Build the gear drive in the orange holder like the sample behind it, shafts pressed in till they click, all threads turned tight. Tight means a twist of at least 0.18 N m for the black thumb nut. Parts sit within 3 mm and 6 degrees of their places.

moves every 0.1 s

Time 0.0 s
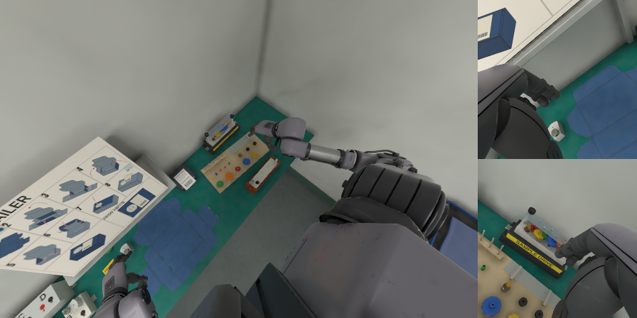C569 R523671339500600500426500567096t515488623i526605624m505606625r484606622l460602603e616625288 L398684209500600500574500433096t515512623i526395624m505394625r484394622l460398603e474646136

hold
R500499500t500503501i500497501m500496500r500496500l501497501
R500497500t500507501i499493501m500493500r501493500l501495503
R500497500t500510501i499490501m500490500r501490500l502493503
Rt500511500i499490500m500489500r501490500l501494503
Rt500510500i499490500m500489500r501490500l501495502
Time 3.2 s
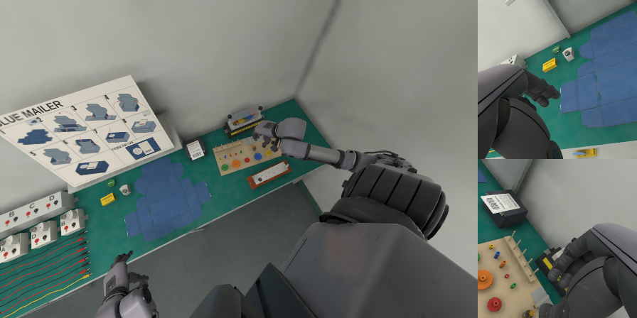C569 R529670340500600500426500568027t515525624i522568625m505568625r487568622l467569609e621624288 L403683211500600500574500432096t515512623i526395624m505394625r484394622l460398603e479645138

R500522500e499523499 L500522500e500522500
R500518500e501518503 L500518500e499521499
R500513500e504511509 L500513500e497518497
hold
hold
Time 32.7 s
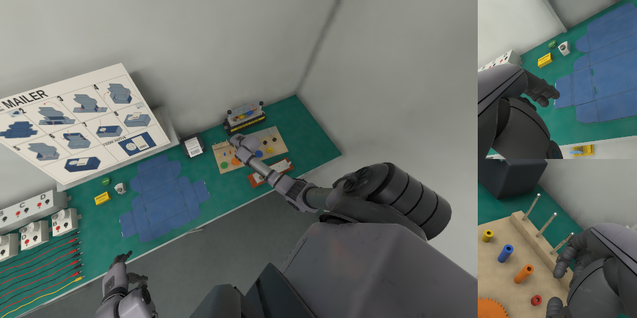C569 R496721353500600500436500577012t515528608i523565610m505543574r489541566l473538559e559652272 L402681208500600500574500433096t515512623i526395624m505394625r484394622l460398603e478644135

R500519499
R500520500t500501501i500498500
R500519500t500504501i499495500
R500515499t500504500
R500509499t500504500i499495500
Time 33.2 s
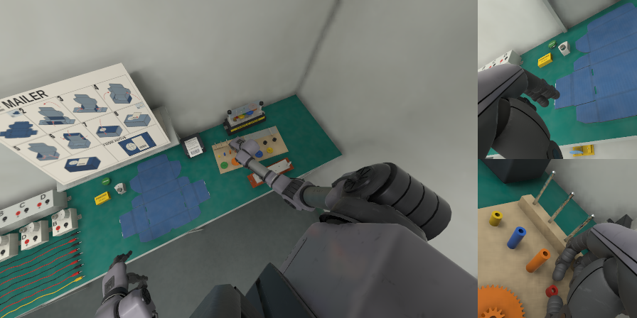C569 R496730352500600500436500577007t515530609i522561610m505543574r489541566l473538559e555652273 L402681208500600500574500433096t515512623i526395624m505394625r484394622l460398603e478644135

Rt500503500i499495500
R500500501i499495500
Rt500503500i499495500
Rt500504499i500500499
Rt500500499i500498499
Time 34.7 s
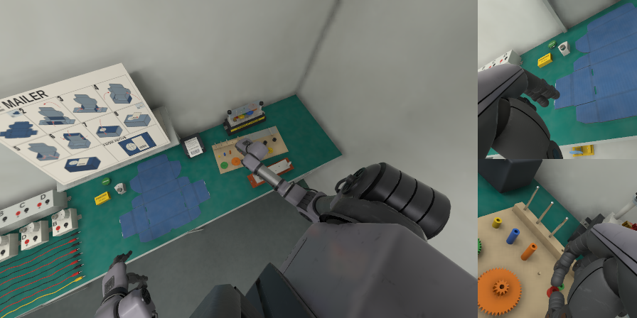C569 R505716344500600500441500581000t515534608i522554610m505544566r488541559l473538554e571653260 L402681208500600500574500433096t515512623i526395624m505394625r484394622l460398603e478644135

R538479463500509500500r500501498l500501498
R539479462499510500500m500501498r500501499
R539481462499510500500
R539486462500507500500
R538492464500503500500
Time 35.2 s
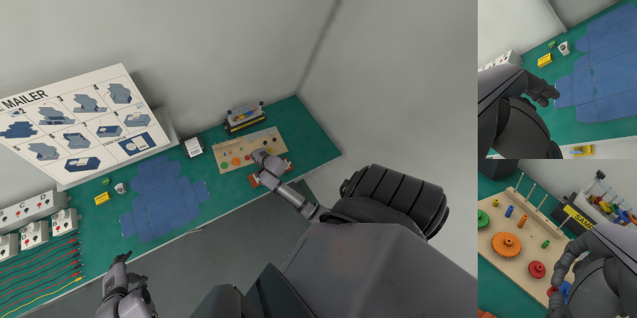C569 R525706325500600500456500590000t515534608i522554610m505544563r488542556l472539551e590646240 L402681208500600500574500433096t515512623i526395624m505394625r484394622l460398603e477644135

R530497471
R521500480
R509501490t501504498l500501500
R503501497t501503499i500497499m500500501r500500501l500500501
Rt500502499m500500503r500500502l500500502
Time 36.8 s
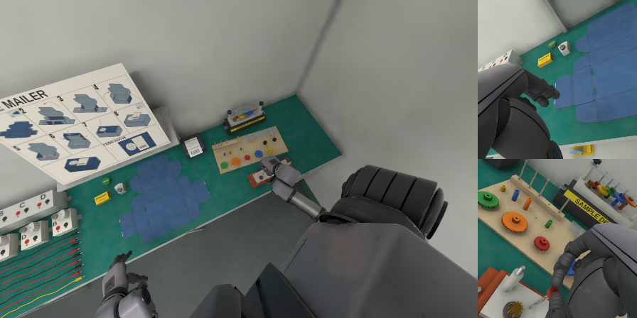C569 R536707314497600497457501590000t515534608i521554610m505543567r488541559l473539554e600640234 L402681208500600500574500433096t515512623i526395624m505394625r484394622l460398603e478644135

R500506500
hold
hold
hold
R500508500
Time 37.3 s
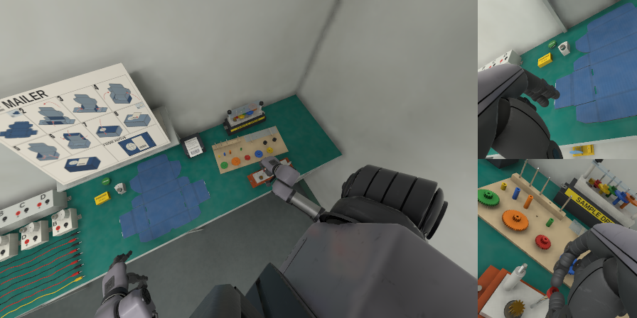C569 R536708314497600497457501590000t515534608i521554610m505543567r488541559l473539554e600640234 L402681208500600500574500433096t515512623i526395624m505394625r484394622l460398603e478644135

R500517500
R500525500499500501500
R500528500i500498498m500500501r500500501
R500524500500500500500t500501500i500499500
R500517500t500499500i500501500m500500499r500500499
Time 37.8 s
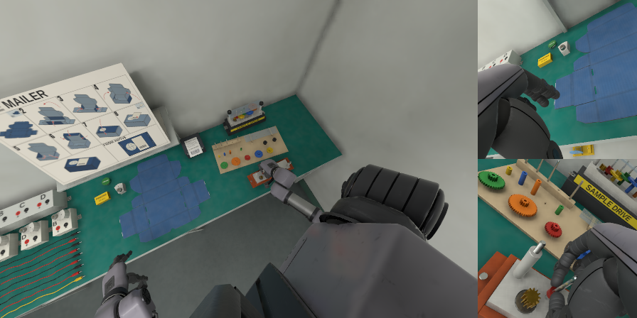C569 R536720314496600497457502590000t515534608i521554610m505543568r488541560l473539554e597642236 L402681208500600500574500433096t515512623i526395624m505394625r484394622l460398603e478644135

R500510500m500500499r500500499
Rt500498500i500502500
Rt500497500i500505500m500500502r500499502l500500502
Rt501495500i501507500m500500504r500499503l500499503
Rt501494501i501508500m500500505r500499505l500499503
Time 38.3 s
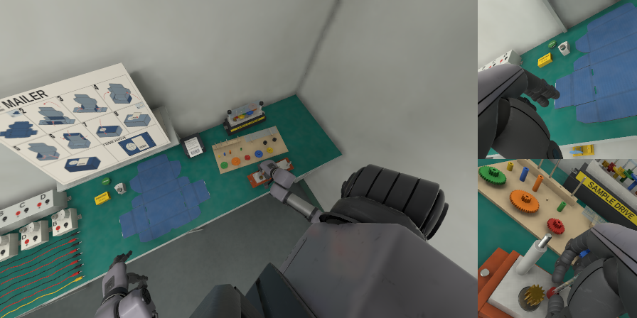C569 R536722314496600497457501590006t515530608i522559610m505543569r489541561l473538556e596643236 L402681208500600500574500433096t515512623i526395624m505394625r484394622l460398603e478644135

Rt500497500m500500505r500500504l500499503
R500495500t500499500r500500503
R500487500t500502500r500500502l500500502
R500473500m500500501
R500458500t500501500
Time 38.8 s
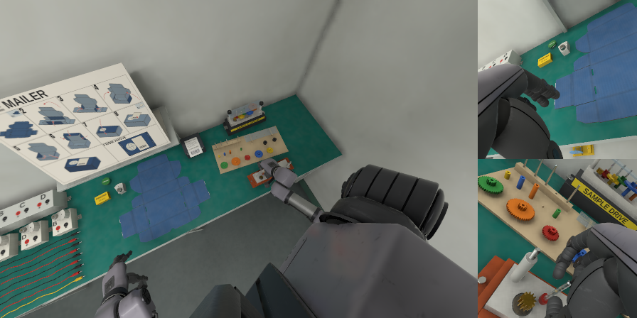C569 R536717314496600497457501590010t516529609i522564610m505543574r489540566l473538559e597642235 L402681208500600500574500433096t515512623i526395624m505394625r484394622l460398603e478644135

R494454504t500501500
R482461512501498500500
R467475521501497500500
R457490527502496500500
R452499531502496500500
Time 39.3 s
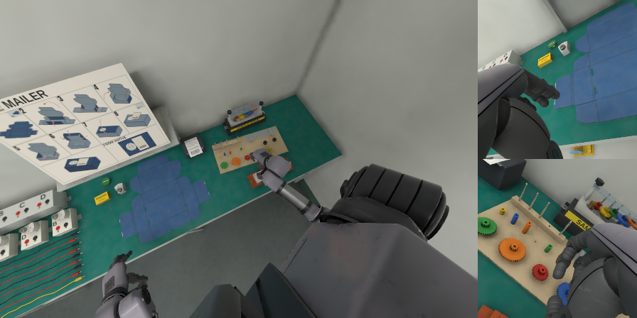C569 R522701323496600499453499588009t516529609i522564610m505543574r489540566l473538559e591646240 L402681208500600500574500433096t515512623i526395624m505394625r484394622l460398603e478644135

R451502532502496500500
R452502531502496500500
R452502531503495500500
R451502531503495500500
R451502531502496500500
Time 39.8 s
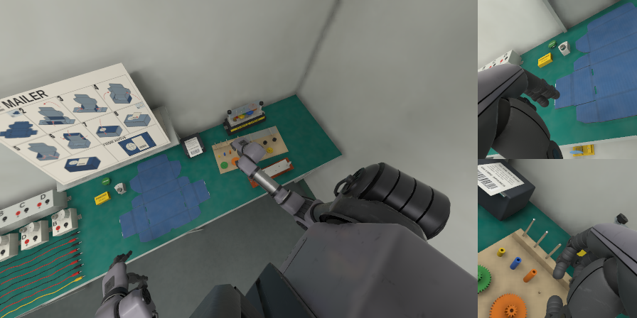C569 R497702340497600502446496584009t516529609i522564610m505543574r489540566l473538559e565653254 L402681208500600500574500433096t515512623i526395624m505394625r484394622l460398603e478644136

R452502531502496500500
R451502531503495501500
R453506531503496501500
R456512529502497500500
R463516524
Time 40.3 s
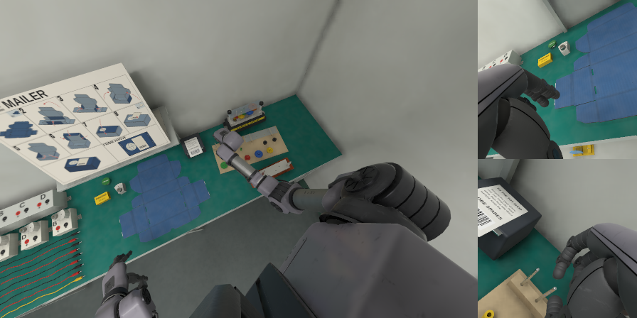C569 R473706355497600505441494580009t516529609i522564610m505543574r489540566l473538559e542650270 L402681208500600500574500433096t515512623i526395624m505394625r484394622l460398603e478644136

R474515516
R486513509
hold
hold
hold
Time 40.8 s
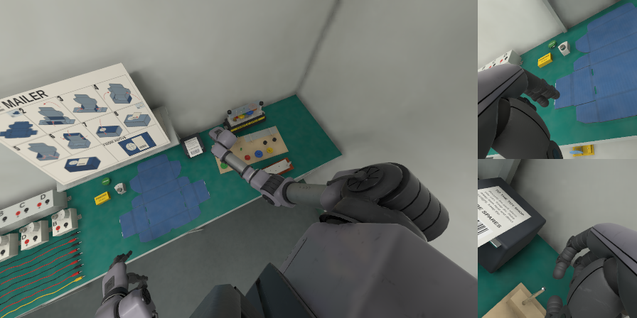C569 R468710358497600505441494580009t516529609i522564610m505543574r489540566l473538559e535647276 L402681208500600500574500433096t515512623i526395624m505394625r484394622l460398603e478644135

hold
R500500500
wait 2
R497504500
R495509500500499501500
R495515499
R496518500t500501500i500498500
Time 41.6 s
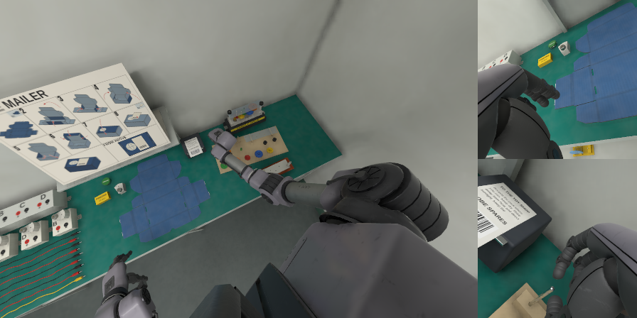C569 R466713358496600505440493580009t516529609i522564610m505543574r489540566l473538559e534647277 L402681208500600500574500433096t515512623i526395624m505394625r484394622l460398603e478644135

R498516500t500504500i500494500
R499512500
R500507500t500504500i500494500
Ri500494500
Rt500502500i500494500
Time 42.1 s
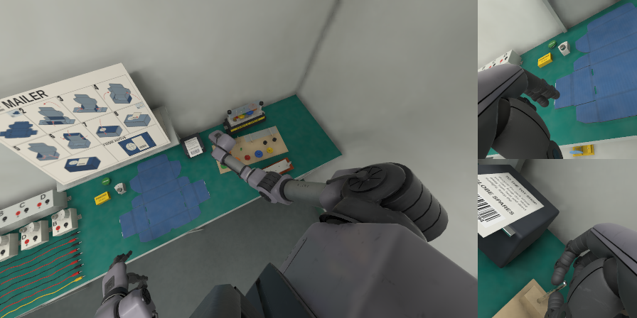C569 R465719358495600505440493580000t516534609i522555610m505543574r489540566l473538559e532646279 L402681208500600500574500433096t515512623i526395624m505394625r484394622l460398603e478644135

Rt500503499i500494499
Rt500504499
Rt500500499i500499499
Rt500502499i500497498m500500499l500500499
Rt501504498i500495497m500500497r500500497l500500497
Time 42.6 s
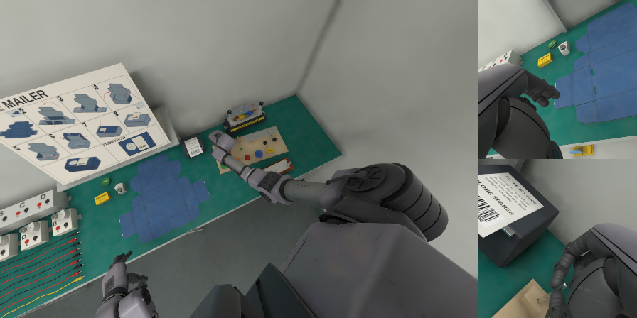C569 R465719358495600505440493580000t515535608i521552609m505543574r489540566l473538559e532646279 L402681208500600500574500433096t515512623i526395624m505394625r484394622l460398603e478644135

hold
Rt501505498m500500497r500500497
R500499500i500496498m500500497r500500497l500500498
R500491500m500500497l500500498
R502481499m500500497r500500497l500500498
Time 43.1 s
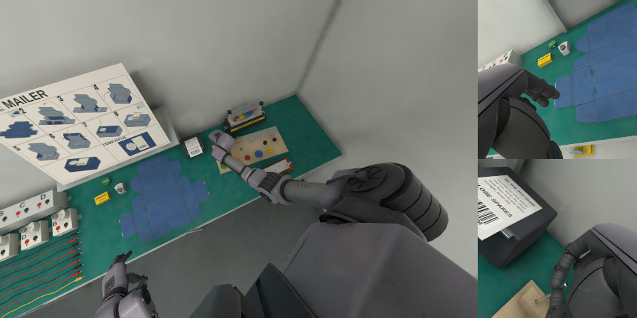C569 R466716358496600506440493580000t515536608i521551609m505543568r489540561l473538555e532646278 L402681208500600500574500433096t515512623i526395624m505394625r484394622l460398603e478644135

R512470493500501500500m500500497r500501497l500500498
R526467486500503500500
R540472478500504500500t501505498i500495497m500500497r500501497l500501498
R549482474500504500500
R553487472500504499500
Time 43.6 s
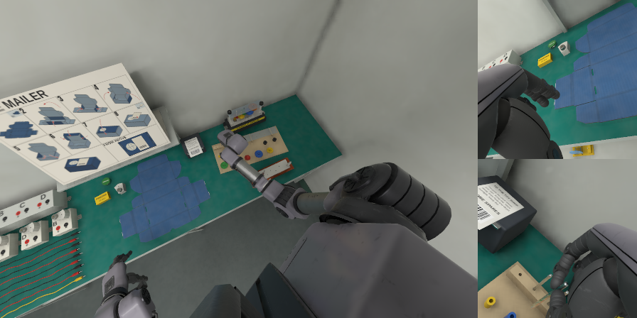C569 R482703349495600506444492583000t515536608i521551609m505543564r488541557l473539552e547652266 L402681208500600500574500433096t515512623i526395624m505394625r484394622l460398603e478644135

R553488472500505499500m500501498r500501499l500501499
R553487472499505500500
R554488472499505500500
R554488472500504500500
R552488472500504500500
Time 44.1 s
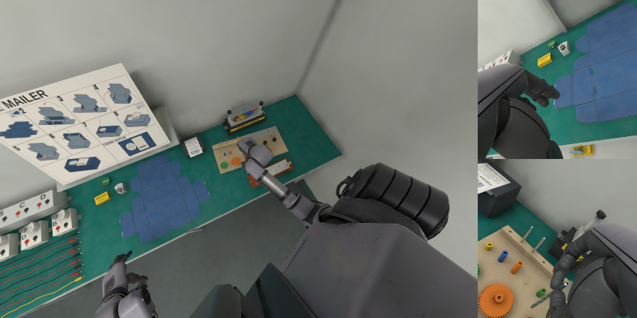C569 R509696335496600507451492587000t515536608i521551609m505544563r488542556l472539552e573652250 L402681208500600500574500433096t515512623i526395624m505394625r484394622l460398603e477644135

R552488471500505500500
R552489472499506500500
R552493472
R549497474
R539500479
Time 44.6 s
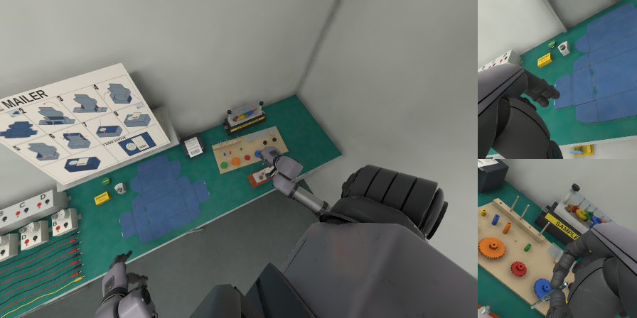C569 R533692322496600506457493590000t515536608i521551609m505544563r488542556l472539552e602640239 L402681208500600500574500433096t515512623i526395624m505394625r484394622l460398603e477644135

R527501486
R513501494
hold
hold
hold
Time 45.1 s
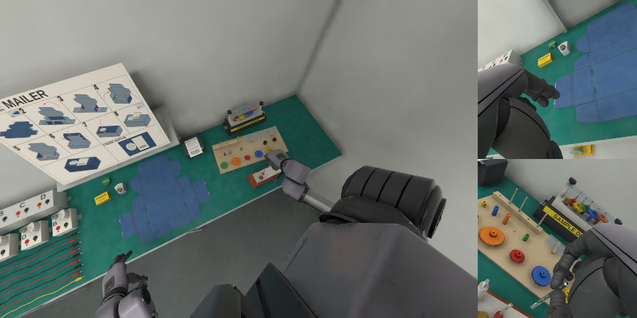C569 R541693318496600506456493590000t515536608i521551609m505544563r488542556l472539552e611634238 L402681208500600500574500433096t515512623i526395624m505394625r484394622l460398603e478644135

hold
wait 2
R501507496501501500500
R503514492502501500500
R505522488503500500500
R506526488503500500500
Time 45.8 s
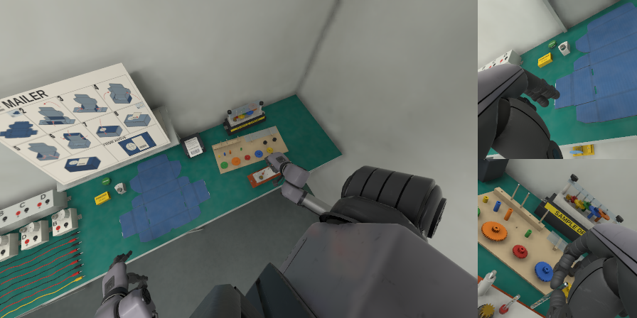C569 R541696316496600508457491590000t515536608i521551609m505544563r488542556l472539552e609634233 L402681208500600500574500433096t515512623i526395624m505394625r484394622l460398603e478644135

R505527491
R501525496
R500521500
R500517500
R500510500
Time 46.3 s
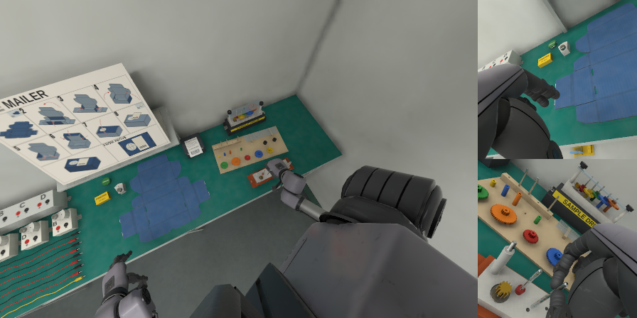C569 R543709314496599510457489590000t515536608i521551609m505544563r488542556l472539552e606635231 L402681208500600500574500433096t515512623i526395624m505394625r484394622l460398603e478644135

hold
R500501500
hold
hold
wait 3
R500501500
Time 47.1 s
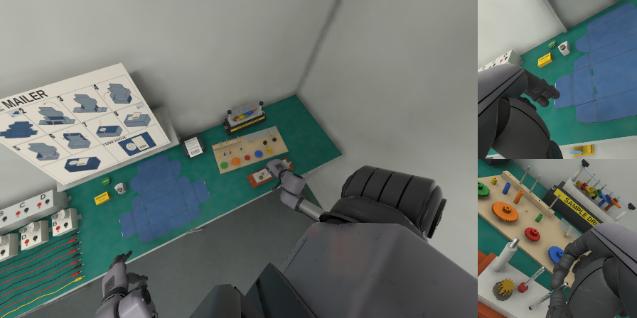C569 R543711313496599510457489590000t515536608i521551609m505544563r488542556l472539552e605636231 L402681208500600500574500433096t515512623i526395624m505394625r484394622l460398603e478644135

R500503501
R500505501
R500506500
R500506500
R500506500
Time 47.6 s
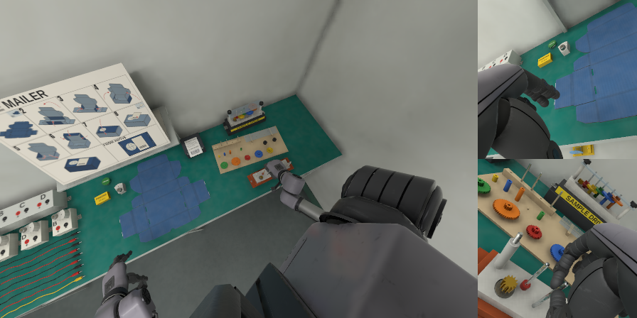C569 R543713314496599510457489590000t515536608i521551609m505544563r488542556l472539552e605636231 L402681208500600500574500433096t515512623i526395624m505394625r484394622l460398603e478644135

R500505500t502504499i500497499l500501499
R500504500t501501500i500499500l500501500
Rt500499500i500501500l500499500
Rl500499501
Rt500499500
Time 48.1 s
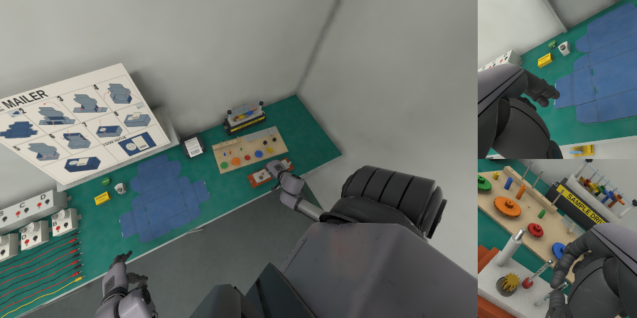C569 R543715314496599510457489590000t515535608i521552610m505544563r488542556l472539552e604637232 L402681208500600500574500433096t515512623i526395624m505394625r484394622l460398603e478644135

Rt500499500i500501500
Rt500496500i500504500
Rt500492500i501511500m500499504r500499503l500499502
Rt500493500m500499506r500498506l500499504
Rt500497500m500500507r500497507l500499505
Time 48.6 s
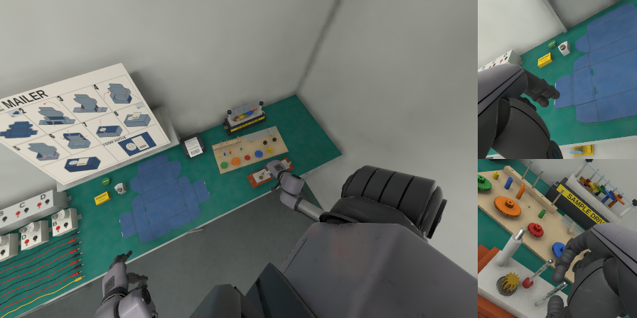C569 R543715314496599510457489590009t515528608i522561609m505543566r488541559l473538554e604637232 L402681208500600500574500433096t515512623i526395624m505394625r484394622l460398603e478644135

Rt500501500i500502500m500500506r500499506l500499505
Rt500503500m500500505r500500504
Rm500500504l500500502
Rr500500502
Rr500500501
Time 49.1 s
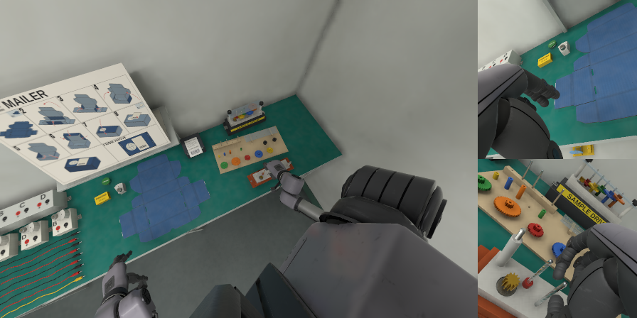C569 R543715314496599510457489590008t515530608i522563610m505544574r489540565l473538559e604637232 L402681208500600500574500433096t515512623i526395624m505394625r484394622l460398603e478644135

R500498500
R500491500
R500483500
R501480499
R502482497
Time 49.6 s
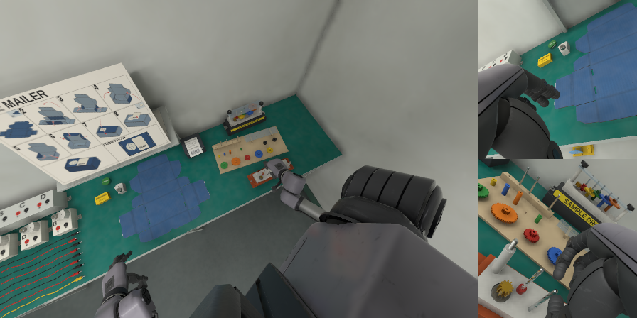C569 R543709314496599510457489590008t515531608i522563610m505544574r489540566l473538559e606635231 L402681208500600500574500433096t515512623i526395624m505394625r484394622l460398603e478644135

R505489494
R507496491
R507503491
R504506493
R502508497
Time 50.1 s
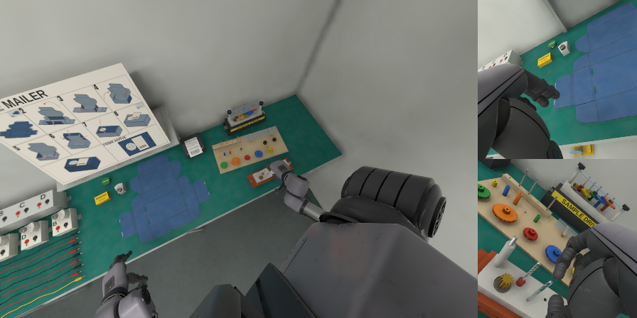C569 R545707310496599510457489590008t515531608i522563610m505544574r489540566l473538559e609632228 L402681208500600500574500433096t515512623i526395624m505394625r484394622l460398603e478644135

R501507499
R501507500
R501507500
R501508499500500500500i500500501
R501509499
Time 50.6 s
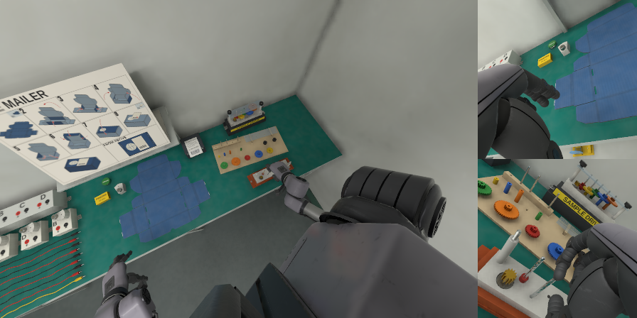C569 R545710310496599511457488590007t515531608i522561607m505544574r489540566l473538559e608633228 L402681208500600500574500433096t515512623i526395624m505394625r484394622l460398603e478644135

R502508498i500502503
Ri500503504
Ri500504505
Ri500504506
R502504497
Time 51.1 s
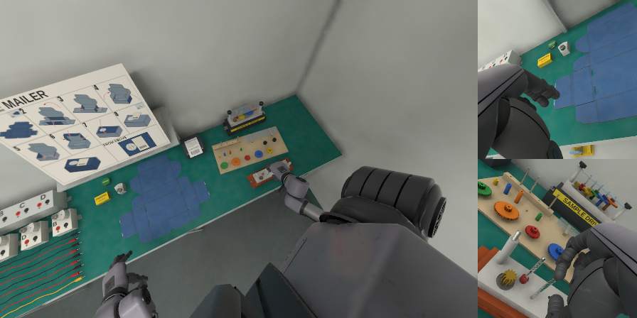C569 R545710310495599511457488589007t515531608i522561607m505544574r489540566l473538559e608633228 L402681208500600500574500433096t515512623i526395624m505394625r484394622l460398603e478644135

R502496497i500504506
R499488499499500499500t500497501i500507506
R487479506499498499500t500497500i500507503
R472477514499496499500i500501498
R457488520499494500500i500498497
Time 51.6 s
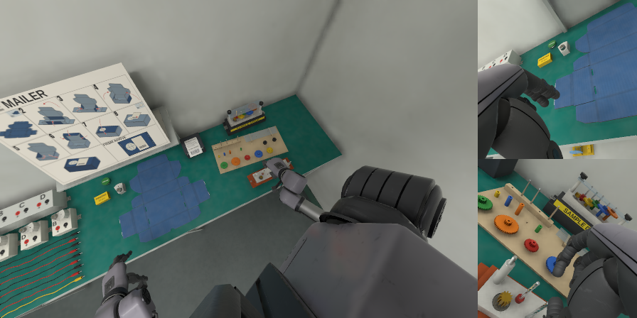C569 R538702313496599509454490588012t515528608i523567612m505544574r489540566l473538559e606635228 L402681208500600500574500433096t515512623i526395624m505394625r484394622l460398603e478644135

R449501523499493499500i500497497
R446508525499492499500
R446508525499492499500
R446508525499492499500
R445508525499492500500
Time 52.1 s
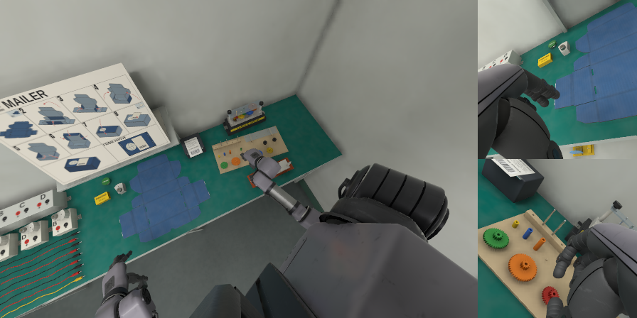C569 R511706326496600507442492581012t515528608i523565610m505544574r489540566l473538559e580649239 L402681208500600500574500433096t515512623i526395624m505394625r484394622l460398603e478644136

R445509525498492500500
R446509525498492499500
R446509525499491499500
R446511524499491499500
R449517524499494500500
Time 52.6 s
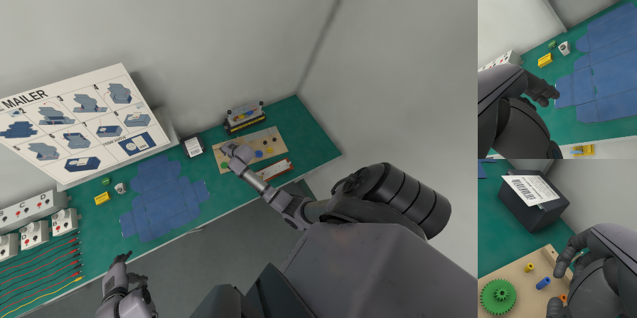C569 R483712338497600504430496572012t515528608i523565610m505544574r489540566l473538559e555653256 L402681208500600500574500433096t515512623i526395624m505394625r484394622l460398603e478644136

R456521521500497500500
R468521514
R480517508
R492510504500500501500
hold
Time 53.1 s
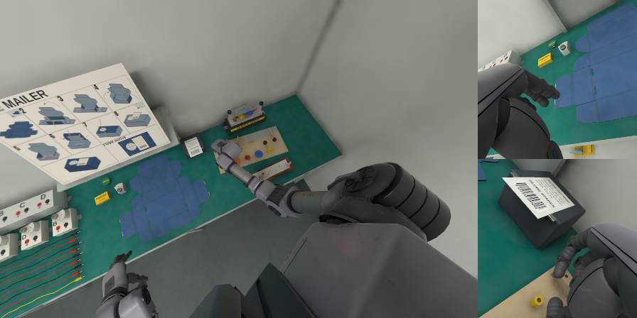C569 R471719344497600503429496570012t515528608i523565610m505544574r489540566l473538559e540650267 L402681208500600500574500433096t515512623i526395624m505394625r484394622l460398603e478644135

R501501500
hold
hold
R500500500
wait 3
R500506500
R500513500
